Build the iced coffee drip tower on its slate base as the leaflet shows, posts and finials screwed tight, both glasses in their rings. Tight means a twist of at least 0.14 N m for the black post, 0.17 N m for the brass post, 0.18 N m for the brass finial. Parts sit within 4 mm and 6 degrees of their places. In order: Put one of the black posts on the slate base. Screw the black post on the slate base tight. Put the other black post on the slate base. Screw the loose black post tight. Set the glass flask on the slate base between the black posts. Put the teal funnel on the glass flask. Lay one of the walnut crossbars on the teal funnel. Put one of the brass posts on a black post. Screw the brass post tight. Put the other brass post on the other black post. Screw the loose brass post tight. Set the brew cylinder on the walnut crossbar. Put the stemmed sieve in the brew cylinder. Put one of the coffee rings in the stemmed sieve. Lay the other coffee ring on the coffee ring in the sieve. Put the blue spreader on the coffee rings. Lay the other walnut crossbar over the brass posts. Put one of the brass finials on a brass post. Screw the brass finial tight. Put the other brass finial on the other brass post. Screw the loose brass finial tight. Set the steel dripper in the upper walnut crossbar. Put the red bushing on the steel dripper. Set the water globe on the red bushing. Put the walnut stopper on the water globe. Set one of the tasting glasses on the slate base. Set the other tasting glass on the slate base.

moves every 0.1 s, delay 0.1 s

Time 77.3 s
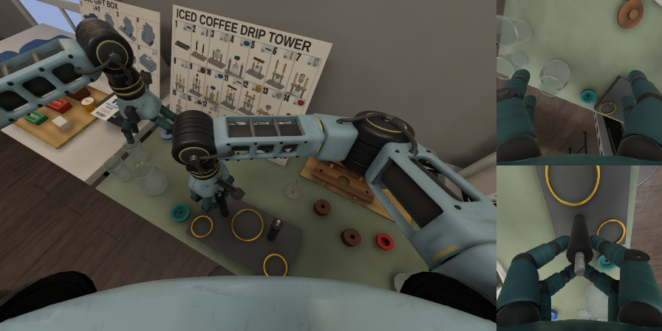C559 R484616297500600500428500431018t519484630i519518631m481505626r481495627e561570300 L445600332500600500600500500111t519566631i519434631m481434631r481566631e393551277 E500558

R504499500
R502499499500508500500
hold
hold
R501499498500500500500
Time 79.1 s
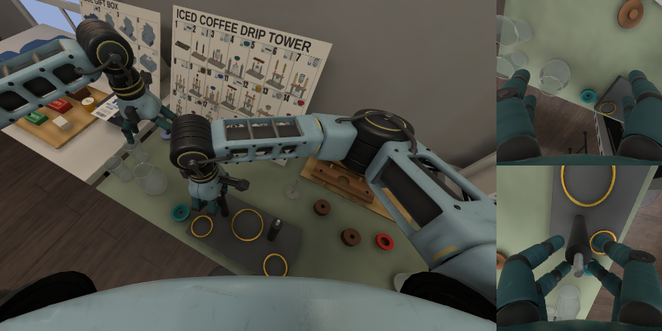C559 R483616294500600500497500400033t519475631i519524631m481520630r481480630e559566301 L445600332500600500600500500111t519566631i519434631m481434631r481566631e393551277 E500558

R506500488499420500500
R509500489499420500500
R510500492499420500500
R512499494500420500500
R513499496500420500500
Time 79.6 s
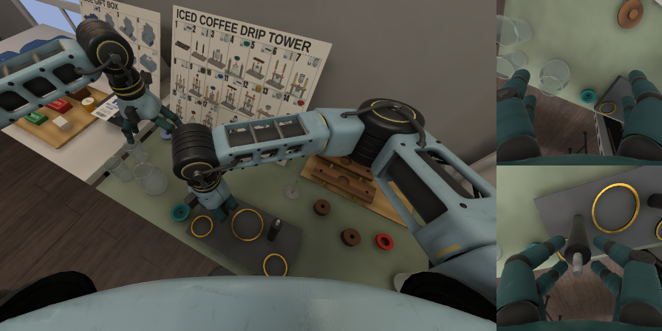C559 R486616290500600500588500453032t519476631i519524631m481523631r481477631e561562302 L445600332500600500600500500111t519566631i519434631m481434631r481566631e393551277 E500558

R514499498500420500500
R514499501500420500500
R513500504500420500500
R511500507500420500500
R509500509500420500500
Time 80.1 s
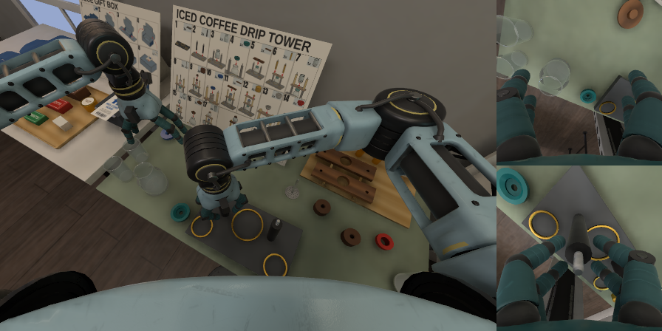C559 R491616290500600500581500558032t519476631i519524631m481523631r481477631e566558302 L445600332500600500600500500111t519566631i519434631m481434631r481566631e393551277 E500558

R506499510500420500500
R504499511500420499500
R501499512500420499500
R499499512500421500500
R497499510499428500500
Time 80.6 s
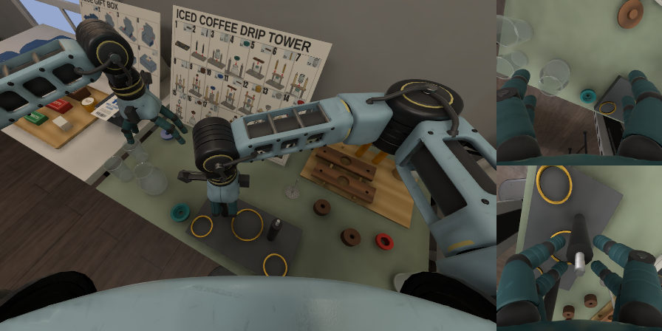C559 R492616295500600501484500599032t519476631i519524631m481523631r481477631e568555303 L445600332500600500600500500111t519566631i519434631m481434631r481566631e393551277 E500558

R497500507499438500500
R497500504500458500500
hold
hold
hold
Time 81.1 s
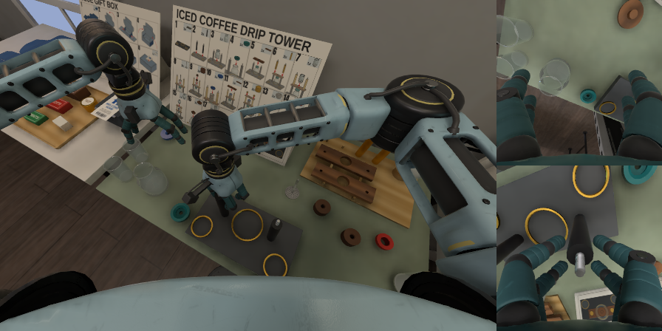C559 R491616297500600500425500567032t519476631i519524631m481523631r481477631e567554303 L445600332500600500600500500111t519566631i519434631m481434631r481566631e393551277 E500558

hold
hold
R501499500t500510500i500494500m500496500r500505500
hold
Rt500505500i500494500m500496500
R501499499500503500500t500499500i500494500m500496500r500505500
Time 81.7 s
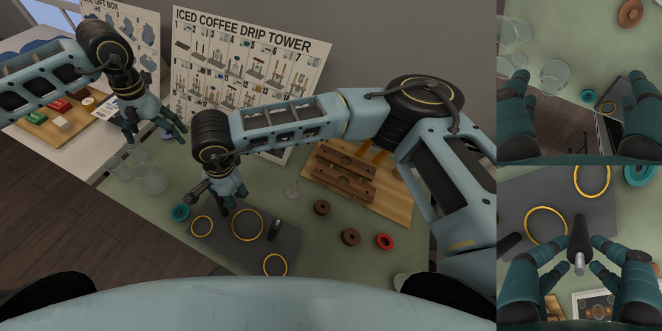C559 R491616297500600500425500566022t519482632i519520632m481520631r481481631e567554303 L445600332500600500600500500111t519566631i519434631m481434631r481566631e393551277 E500558

R502499497500517500500i500499499m500496500r500505500
R504500495500535500500m500496500
R506500491500554500500t500508497i500489496m500493497r500507497
R506500489500568500500t500520492i500471487m500476488r500524488e504510499
R504500487500575500500t500530484i500457473m500463475r500537474e503511499
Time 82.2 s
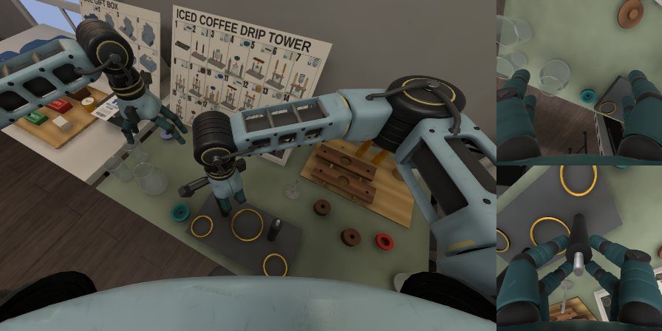C559 R492616296500600500465500594019t519482631i519518631m481510628r481491628e568555303 L445600332500600500600500500111t519566631i519434631m481434631r481566631e393551277 E500558

R501499486500579500500t500532482i500455467m500465474r500535473e499511499
R498499486500580500500i500456468m500471478r500529477e496508499
R496499487500580500500t500530484i500457470m500472480r500528479
R493499489500580500500t500529484i500458471m500473480r500527480
R491499491501580500500t500528485i500459473m500474482r500526481
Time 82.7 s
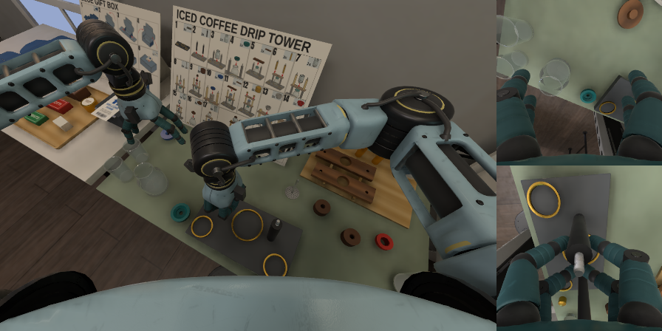C559 R491617291500600500568500574018t518483630i519517631m481505626r481496626e566559302 L445600332500600500600500500111t519566631i519434631m481434631r481566631e393551277 E500558

R490499493501580500500
R489499496501580500500r500525482
R488499499500581500500
R488499502500581500500
R489499504501581500500t500527486i500460474m500475483
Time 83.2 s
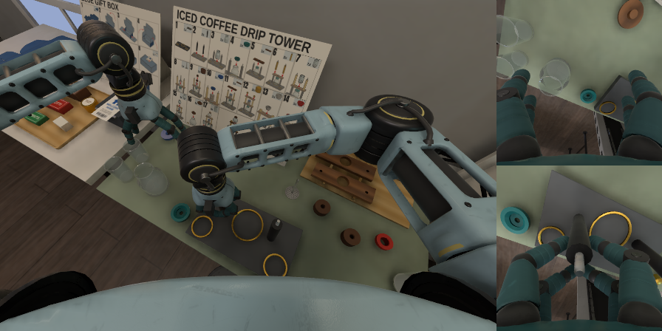C559 R487617289501600500598499482018t518483630i519517631m481505626r481496626e563562302 L445600332500600500600500500111t519566631i519434631m481434631r481566631e393551277 E500558

R491499507501580500500
R493499509501580500500
R495499510501580500500
R498499511501580500500
R501499512501580500500
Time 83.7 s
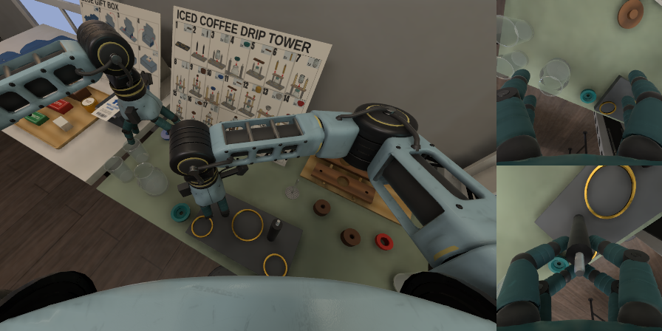C559 R483617293500600500517500401018t518483630i519517631m481506626r481496626e559566301 L445600332500600500600500500111t519566631i519434631m481434631r481566631e393551277 E500558

R504499512501580500500
R506499511501579500500
R508499508500572500500e505513497
R508499506500562500500
R506499503500542500500
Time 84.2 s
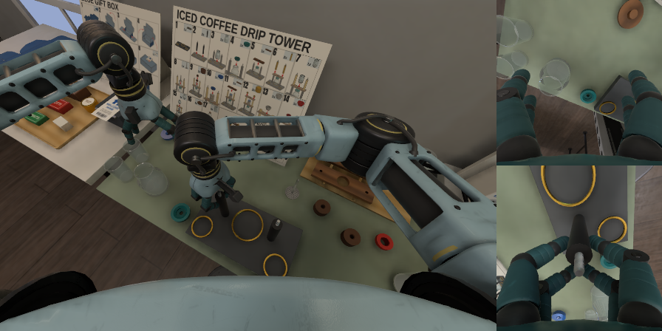C559 R485617298500600500423500436018t518483630i519517631m481506626r481496626e561570300 L445600332500600500600500500111t519566631i519434631m481434631r481566631e393551277 E500558

R504499501
hold
hold
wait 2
R501499499500499500500t500514495i499477490m500487493r500513493
R500499499500495500500t500499500i500499500m500501500r500501500
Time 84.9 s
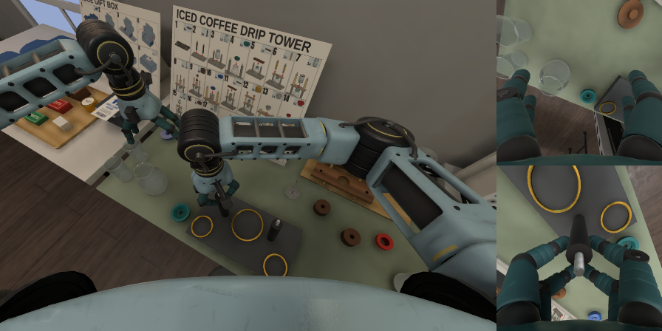C559 R485617298500600500412500452018t518483630i519517631m481506626r481496626e561571300 L445600332500600500600500500111t519566631i519434631m481434631r481566631e393551277 E500558

R499499497500483500500t500498500i500502500m500502500r500498500
R497499496500468500500t500496500i500504500m500504500r500496500
R496500493500450500500t500495499i500505499m500508501r500490501
R495500491500435500500t500494500i500505500m500511503r500487503
R496500488500426500500t500498500i500503500m500511503r500487503
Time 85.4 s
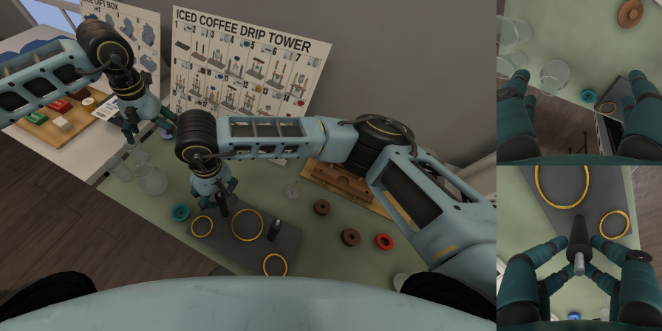C559 R484616297500600500436500423028t518478630i519522631m481512627r481489628e560569300 L445600332500600500600500500111t519566631i519434631m481434631r481566631e393551277 E500558

R497499487500421500500i500501500m500509503r500491503
R500499486500420500500r500494502
R503499487500420501500
R506499487500420501500
R509499489500420500500m500501500
